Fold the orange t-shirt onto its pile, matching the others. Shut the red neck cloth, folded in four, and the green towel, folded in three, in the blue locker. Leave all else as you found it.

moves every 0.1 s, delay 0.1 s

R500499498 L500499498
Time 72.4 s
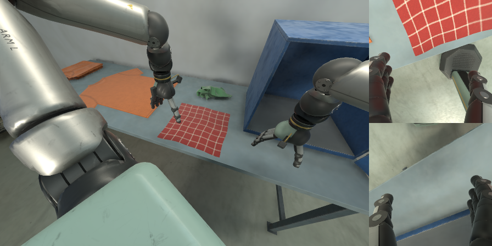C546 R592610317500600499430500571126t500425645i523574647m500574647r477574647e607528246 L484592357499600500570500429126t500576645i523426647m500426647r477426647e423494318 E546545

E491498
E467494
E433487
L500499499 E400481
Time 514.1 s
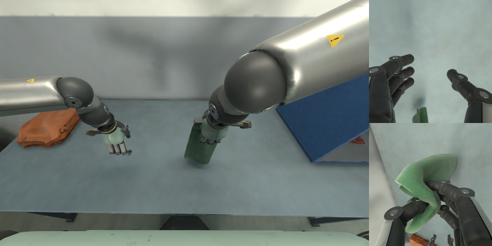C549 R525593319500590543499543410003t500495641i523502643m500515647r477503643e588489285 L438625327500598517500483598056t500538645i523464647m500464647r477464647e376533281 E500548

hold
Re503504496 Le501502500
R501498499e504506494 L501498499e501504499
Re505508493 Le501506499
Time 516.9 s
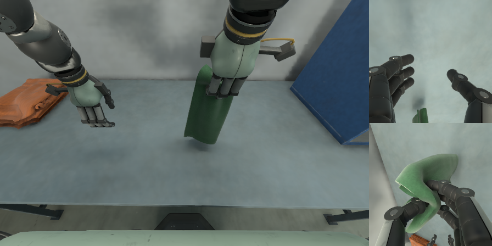C549 R525546319500591542499542409003t500495641i523502643m500515647r477503643e595477261 L437578327500598517499483598056t500538645i523464647m500464647r477464647e381507269 E500548

hold
R501500498501499500500
hold
hold
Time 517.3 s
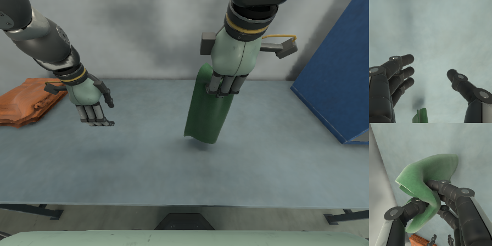C549 R525546319500590543500543410003t500495641i523502643m500515647r477503643e596477261 L437578327500598517499483598056t500538645i523464647m500464647r477464647e381507269 E500548

hold
B500499500
B499494500
R501499499 B498488500
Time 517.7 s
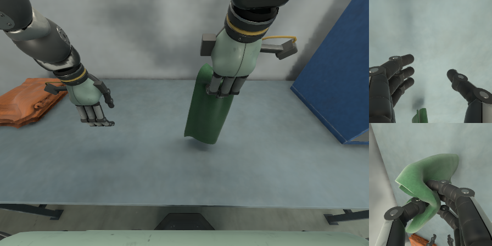C549 R525546319500590543500543410003t500495641i523502643m500515647r477503643e597477260 L438578327500598517499483598056t500538645i523464647m500464647r477464647e382507269 E500548

B497482500
B497476500
B496470501
B495464501
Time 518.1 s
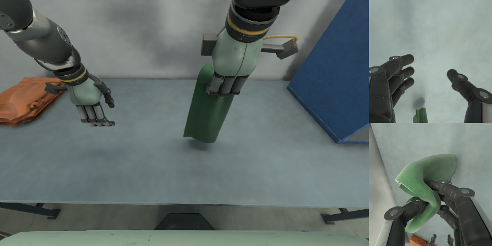C549 R526546319500590543500543410003t500495641i523502643m500515647r477503643e596477260 L438578327500598517499483598056t500538645i523464647m500464647r477464647e382507269 E500548

B494459500
B494454500
B493450501
B493444501
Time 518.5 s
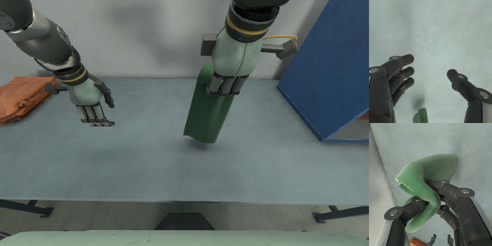C549 R526546319500590543500543410003t500495641i523502643m500515647r477503643e596477260 L438578327500598517499483598056t500538645i523464647m500464647r477464647e382507269 E500548

B492440501
B491437501
B491435500
B491433500
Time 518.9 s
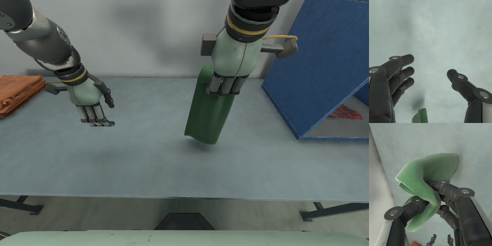C549 R525546319500590543500543410003t500495641i523502643m500515647r477503643e600477260 L438578327500598517499483598056t500538645i523464647m500464647r477464647e385507268 E500548

B490430501
B490430501
B490427501
B490428501
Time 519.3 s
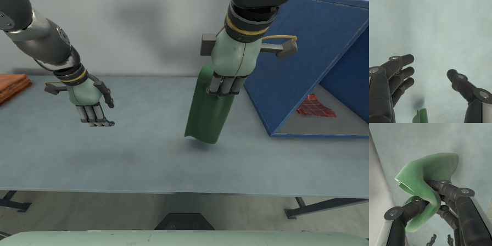C549 R525546319500590543500543410003t500495641i523502643m500515647r477503643e600477260 L437578327500598517499483598056t500538645i523464647m500464647r477464647e385507268 E500548

B490427501
B491430501
B491430501
B490433500
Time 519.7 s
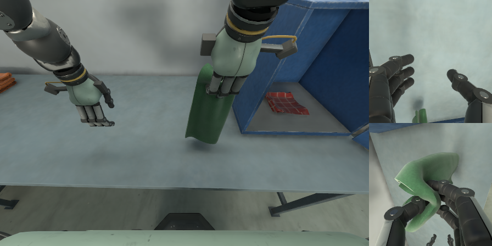C549 R525546319500590543500543410003t500495641i523502643m500515647r477503643e599477260 L437578327500598517499483598056t500538645i523464647m500464647r477464647e385507268 E500548

B491435500
B491436501
B492441501
B492444501
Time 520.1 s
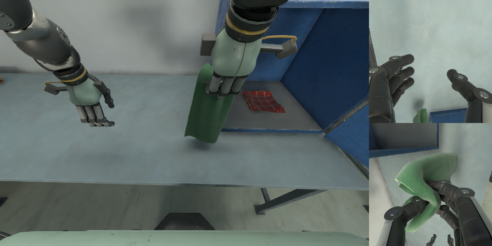C549 R525546319500590543500543410003t500495641i523502643m500515647r477503643e595477261 L437578327499598517499483598056t500538645i523464647m500464647r477464647e381507269 E500548

B493449501
B494454500
B494458500
B495465501
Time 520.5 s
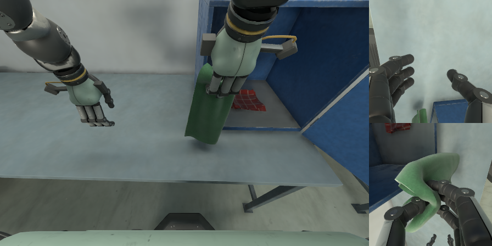C549 R525546319500590543500543410003t500495641i523502643m500515647r477503643e597477260 L437578327499598517499483598056t500538645i523464647m500464647r477464647e383507268 E500548

B496469501
B497475500
B497481500
B498488500
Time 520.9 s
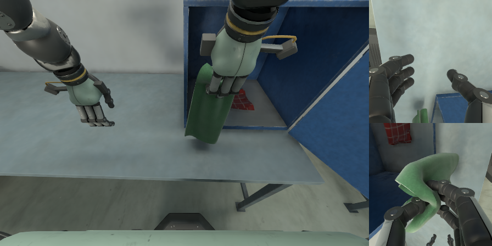C549 R525546319500590543500543410003t500495641i523502643m500515647r477503643e596477261 L437578327499598517499483598056t500538645i523464647m500464647r477464647e381507269 E500548

B499494500
hold
hold
hold
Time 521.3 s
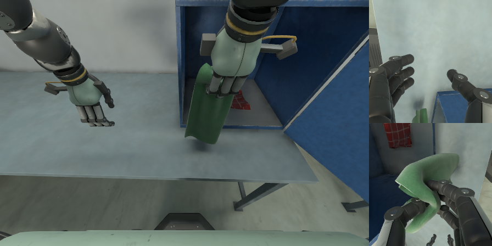C549 R525546319500590543500543410003t500495641i523502643m500515647r477503643e596477261 L437578327499598517499483598056t500538645i523464647m500464647r477464647e381507269 E500548

hold
hold
E499498
E490484
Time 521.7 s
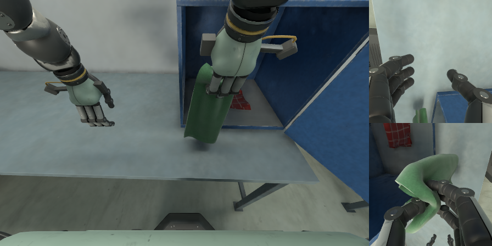C549 R525546319500590543500543410003t500495641i523502643m500515647r477503643e596477261 L437578327500598517499483598056t500538645i523464647m500464647r477464647e381507269 E500548

E477462
E467447
E470452
hold
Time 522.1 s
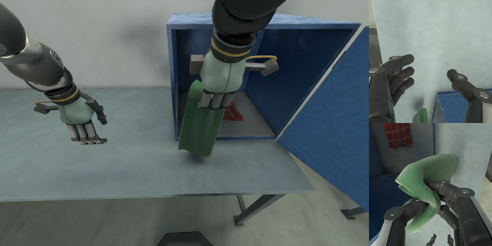C538 R515550319495590543510543410003t500495641i523502643m500515647r477503643e591482269 L427582318498598517489483598056t500538645i523464647m500464647r477464647e377511253 E494538

hold
hold
hold
hold
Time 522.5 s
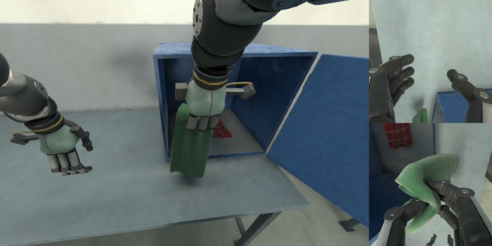C536 R512551319494590543512543411003t500495641i523502643m500515647r477503643e590483271 L424583315497598517486483597056t500538645i523464647m500464647r477464647e376512249 E492535

hold
hold
hold
hold
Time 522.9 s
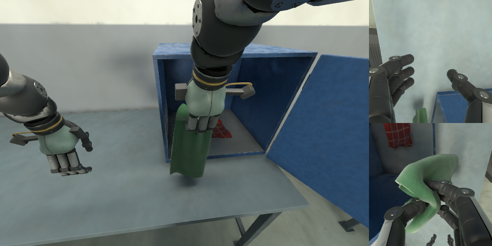C536 R512551319494590543513543411003t500495641i523502643m500515647r477503643e590483271 L424583315497598517486483597056t500538645i523464647m500464647r477464647e376512249 E492535

hold
hold
hold
hold
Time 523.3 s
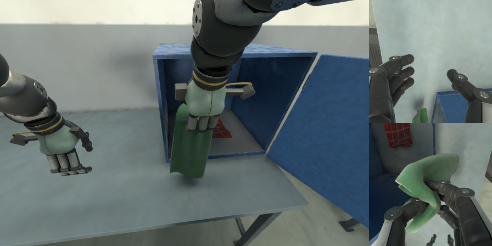C536 R512551319494590543512543411003t500495641i523502643m500515647r477503643e590483271 L424583315497598517486483597056t500538645i523464647m500464647r477464647e376512249 E492535

hold
hold
hold
R503502500
R505506500501500500500
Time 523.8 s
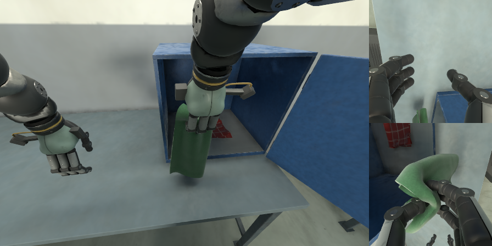C536 R513551320494590543513543411003t500495641i523502643m500515647r477503643e591483271 L424583315497598517486483597056t500538645i523464647m500464647r477464647e377513249 E492535

R508510501502500500500
R509513503502500500500
R508517504503501501500
R506520505504501501500
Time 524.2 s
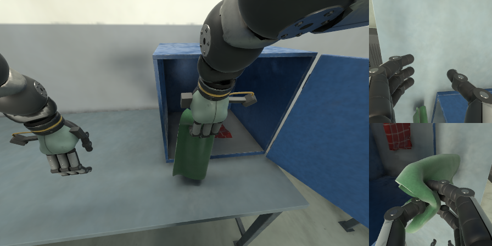C536 R516559321494588546511547412003t500495641i523502643m500515647r477503643e593485273 L424583315497598517486483597056t500538645i523464647m500464647r477464647e376512249 E492535

R504521506504500500500
R502522507505500500500
R500522508505500501500e495503510
R499521509505500501500e493503510
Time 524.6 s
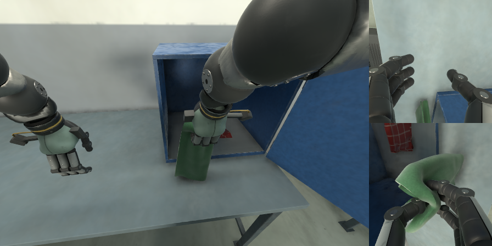C536 R516567325494586551511552415003t500495641i523502643m500515647r477503643e592487278 L424583315497598517486483597056t500538645i523464647m500464647r477464647e376512249 E492535

R499521510506500501500e492504512
R499520511506500501500
R499519512505500501500
R498518513505500500500t500520488
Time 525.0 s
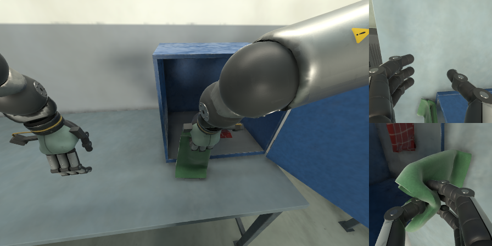C536 R515577331493581558510559420003t500495642i523502643m500515647r477503643e589489283 L424583315497598517486483597056t500538645i523464647m500464647r477464647e376512249 E492535

R498518514505499500500
R498517514505499501500r500493497
R498517515505500501500
R498516515505500501500
